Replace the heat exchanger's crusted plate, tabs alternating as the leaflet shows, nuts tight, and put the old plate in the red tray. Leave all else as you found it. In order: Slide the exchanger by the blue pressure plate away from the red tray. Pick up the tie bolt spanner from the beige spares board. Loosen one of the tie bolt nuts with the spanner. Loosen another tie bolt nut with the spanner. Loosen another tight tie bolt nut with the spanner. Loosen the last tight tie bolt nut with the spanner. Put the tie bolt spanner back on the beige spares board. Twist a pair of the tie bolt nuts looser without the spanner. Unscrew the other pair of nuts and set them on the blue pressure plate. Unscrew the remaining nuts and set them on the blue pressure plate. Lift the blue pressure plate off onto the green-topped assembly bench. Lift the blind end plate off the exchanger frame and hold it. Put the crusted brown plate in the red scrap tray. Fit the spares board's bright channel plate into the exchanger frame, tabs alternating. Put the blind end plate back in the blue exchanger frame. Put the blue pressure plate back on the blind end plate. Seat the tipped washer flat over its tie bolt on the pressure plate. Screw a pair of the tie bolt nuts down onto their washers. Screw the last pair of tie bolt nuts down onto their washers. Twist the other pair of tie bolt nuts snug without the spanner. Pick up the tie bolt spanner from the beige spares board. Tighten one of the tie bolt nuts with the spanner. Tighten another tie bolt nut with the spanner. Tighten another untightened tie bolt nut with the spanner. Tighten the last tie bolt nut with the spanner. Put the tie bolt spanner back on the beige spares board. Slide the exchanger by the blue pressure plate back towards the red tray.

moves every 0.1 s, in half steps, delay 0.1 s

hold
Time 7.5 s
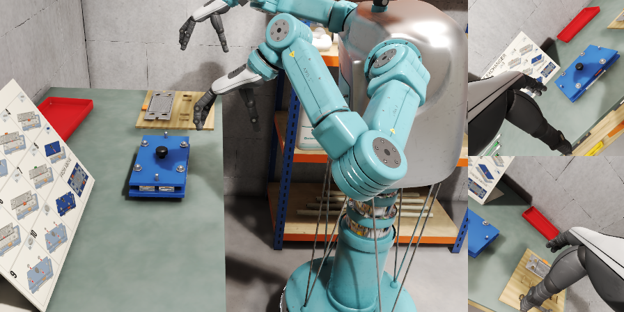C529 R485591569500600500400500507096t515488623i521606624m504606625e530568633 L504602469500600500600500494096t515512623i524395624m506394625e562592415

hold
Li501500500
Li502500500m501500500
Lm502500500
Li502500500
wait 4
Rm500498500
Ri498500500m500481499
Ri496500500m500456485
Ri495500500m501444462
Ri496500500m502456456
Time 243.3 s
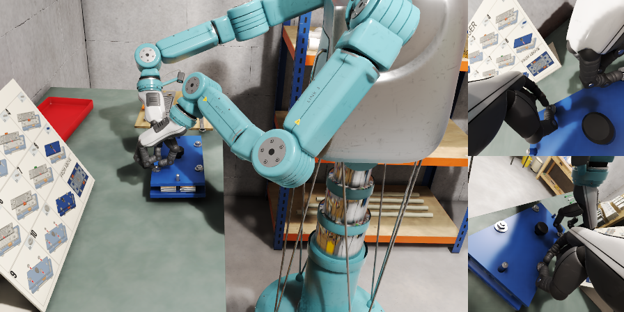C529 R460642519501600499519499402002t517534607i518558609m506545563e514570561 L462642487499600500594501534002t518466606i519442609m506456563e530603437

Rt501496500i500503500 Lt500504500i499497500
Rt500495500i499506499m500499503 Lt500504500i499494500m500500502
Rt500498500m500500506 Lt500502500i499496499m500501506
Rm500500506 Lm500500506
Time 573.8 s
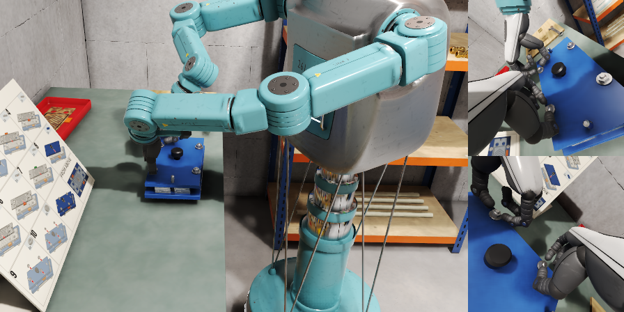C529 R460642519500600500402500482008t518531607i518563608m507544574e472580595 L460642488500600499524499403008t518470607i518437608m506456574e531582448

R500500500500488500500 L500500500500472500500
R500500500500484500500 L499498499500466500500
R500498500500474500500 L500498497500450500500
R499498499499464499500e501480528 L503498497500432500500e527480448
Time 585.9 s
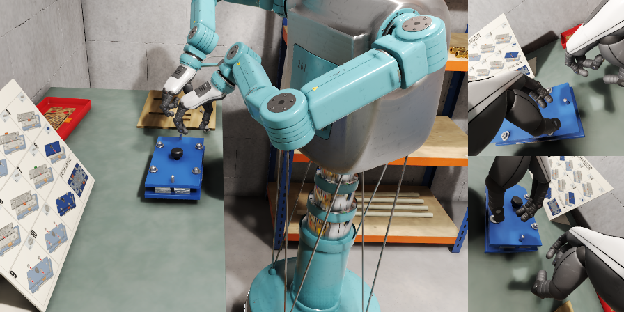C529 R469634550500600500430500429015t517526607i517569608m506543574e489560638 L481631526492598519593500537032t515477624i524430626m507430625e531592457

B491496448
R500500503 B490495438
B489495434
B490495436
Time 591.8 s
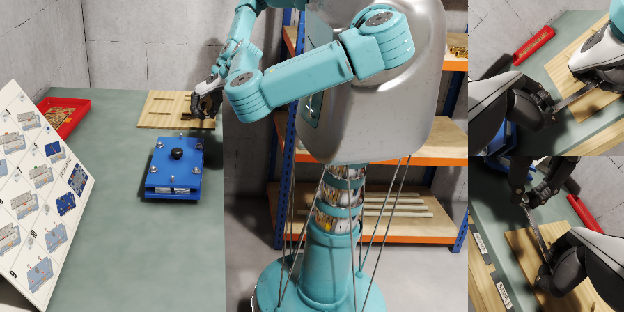C529 R484656594500600501411500455000t518537606i519552608m506543574e525570665 L488641567501600507600499507014t516468624i524439625m506439625e515595492

Rt500503500i500499500 Lt500498500i499501500
Rt500504500i500499500
Rt500505500 Lt500495499
Rt500501499i500498499 Lt500495499
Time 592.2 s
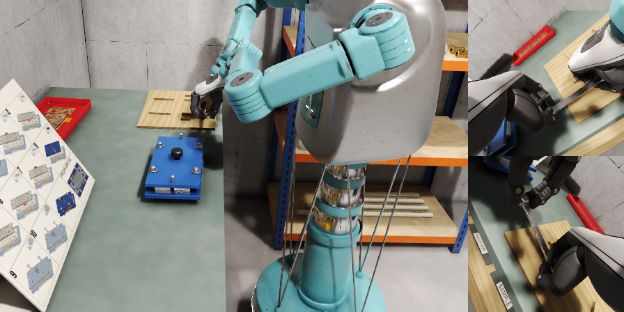C529 R484656594500600501411500455000t518540607i519552608m506543574e525570665 L488641567501600507600499507015t516469624i523438625m507439625e515595492

Rt500502498i501497498m500500498 Lt499497499m500501500
Ri501496498m500500497 Lt499498499i500501500
R500496500 Lt499499500m500501500
R501476501t501504498i501495498m500500497e503482506 L500494497503500500500t499499500i501500500
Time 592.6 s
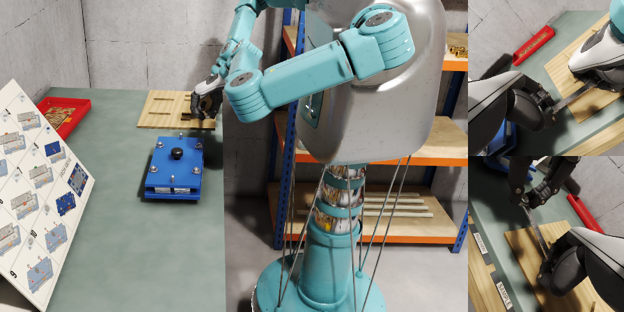C529 R484655594500600501411500455000t518540606i520551608m506543572e525570665 L488641567501600507600499507015t515469624i523438626m507438625e515595492

R502456504m500500497e510470512 L500484497504500501500m500501500
R503444503t500503498i500497498m500500497 L500472494510500501500t500499500
R501442501m501500497 L501466496516500501500
R500440500t500504498i500497498m501500497 L501460496517500502500i499500500
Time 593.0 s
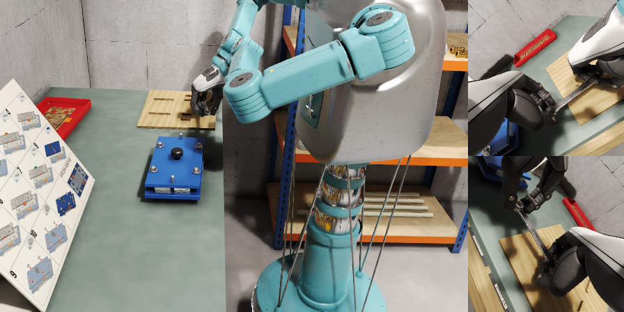C529 R485645594500600501410500455000t518540606i519550607m506543568e528564667 L488636567500599514600499507016t515469625i524438626m507438626e515594488

R500442500t501505498i501496498m500500497 L500458497514500502500
R501464501t501506497i501495497m500500497 L499472499
R500486500m500501498 L499490499503500500500
Rt501507496i501494496m500501498
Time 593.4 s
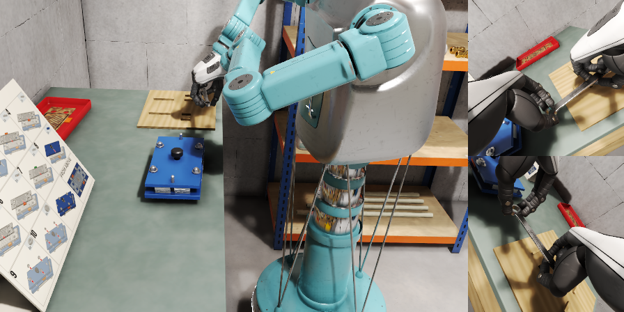C529 R485637594500600501410500455000t518540606i519550607m507544565e530561669 L488630566499598521600500507016t515469625i523438626m507438626e514594485

L500500500
Rm500501499
Rm500501499
hold
hold
L501500501
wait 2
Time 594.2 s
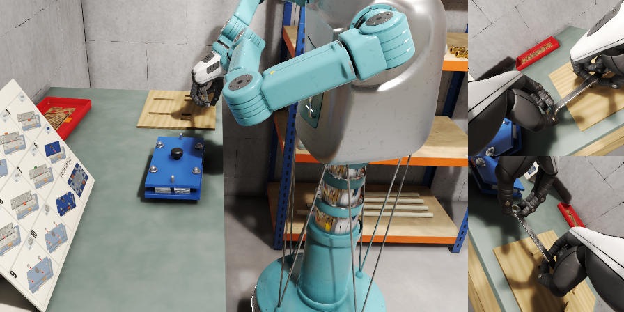C529 R485637594500600501411500455000t518540606i520550607m507545563e530561669 L488630567499598521600500507016t515469625i523438626m507438626e514594485

hold
R478502468500496500500 L483502468501492501500t500499500
R454502438500490500500e426492447 L466506437502484504500
R439502418500484500500e414486433 L455508419503480503500
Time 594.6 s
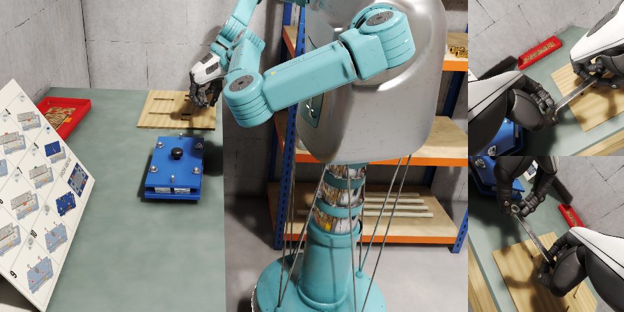C529 R480638588500600501412500453000t518540606i520550607m507545563e523561664 L485631561496598521599501512016t515470625i523438626m507438626e515594480

R437502418500482500500 L454506421501480501500
R438502420500482500500 L457504424501480501500
R437502418500480500500 L457504424501480501500
R437504416499480501500 L457506421501480501500e510494446
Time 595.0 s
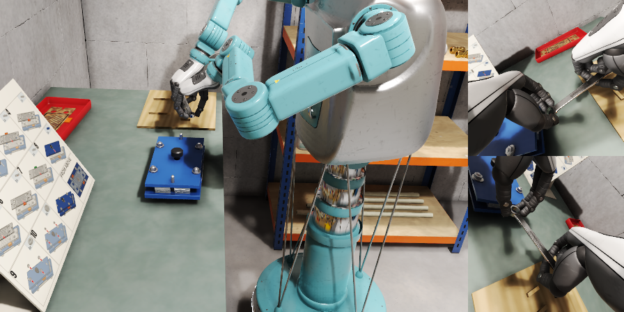C529 R467638572501600501419501441000t518540606i520550607m507545563e508559648 L476632545493597522597502526016t515470625i523438626m507438626e517595469

R437502416499480501500 L455506422501480501500e510490449
R438504417500480500500 L455506422501480501500e513492452
R437502416500480500500 L455506422501480501500e514494456
R437504416499480501500 L455506422501480501500
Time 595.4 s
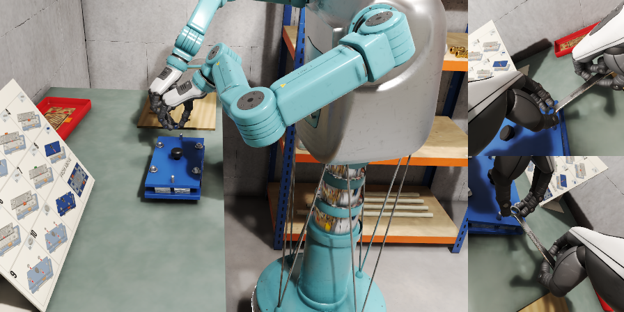C529 R454639554501600501429502430000t518540606i520550607m507545563e498557629 L466633528489597522592502540016t515470625i523438626m507438626e519593458

R440502421499482501500 L458506428501480501500
R463506449 L477514454506488503500
R487510479499496501500 L494522480507496504500
R500512500 L503522497507500504500
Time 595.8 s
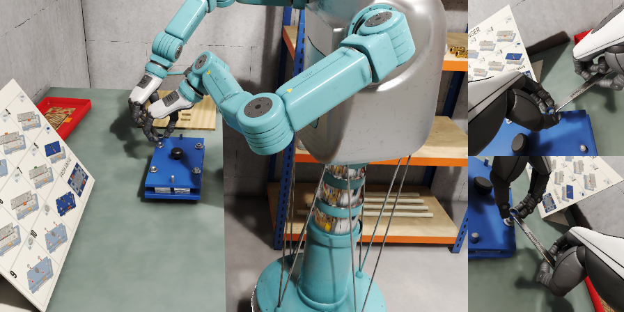C529 R446641542501600501435501424000t518540606i520550607m507545563e494559616 L461636518485596524588501548016t515470625i523438626m507438626e522594452

R500510503 L501516501504500504500
Rt501507496
hold
L500500500
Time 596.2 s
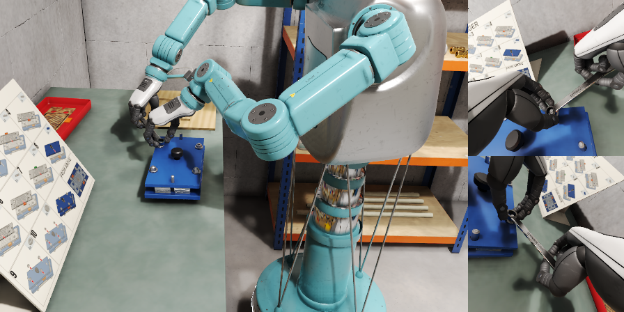C529 R446642543500600501435500424000t518540606i520550607m507545563e494560616 L461638518484595526588502548016t515470625i523438626m507438626e524596452

hold
hold
R500498500500502500500 L497500497506502497500
R500494500500504500500e498488496 L496500496510504495500
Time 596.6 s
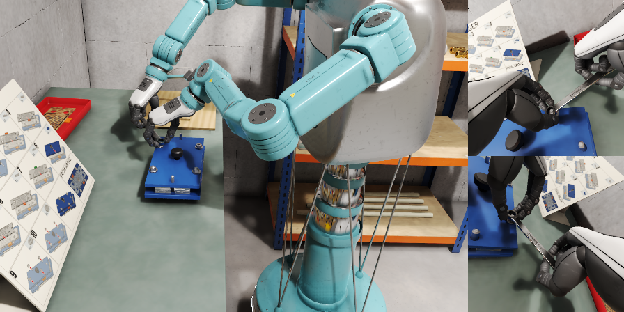C529 R446642543500600500434500425000t518540606i520550607m507545563e494560616 L461638518484595527588501547016t515470625i523438626m507438626e524596451

R501494499 L497502497510504498500
L499504499507500501500
R496500502500496500500 L499502501503496503500
R492500503 L499502504501494501500
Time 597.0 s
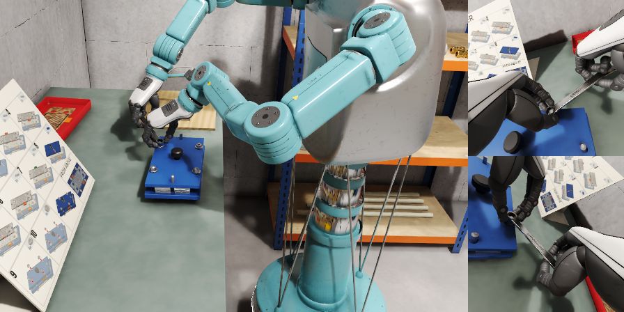C529 R446641543500600501434500425000t518540606i520550607m507545563e494558616 L460638518484593532588498547016t515470625i523438626m507438626e525596450

R500502506500502500500 L497502506499502499500
R510504507500510500500 L499500504497510497500e493488499
R503510503500504500500t501505497i501495497m500500499 L499500504491504495500
R491516497500494500500t500501499i500499499e500522494 L499500501486494492500
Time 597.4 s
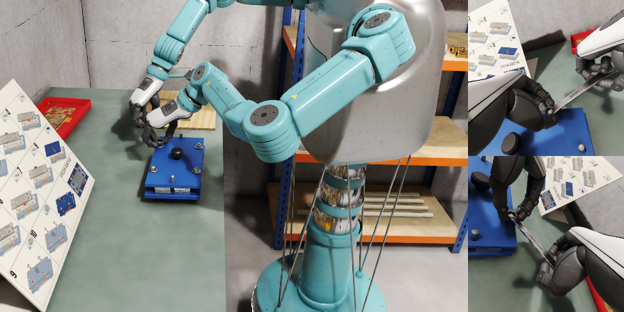C529 R447642544500600501432501426000t518540606i520550607m507545563e494559616 L460639519487594530589498545016t515470625i523438626m507438626e524595451

R494520500500496500500m500499502e500522497 L497502503484498491500
R504518504500504500500t500504498i500497498m500499504e500510500 L500502503487506493500
R504512501t501507496i501494496m500499503e500502497 L500502500491504495500
R500508497500500500500t501508496i501493496m500501500 L500502500494498497500
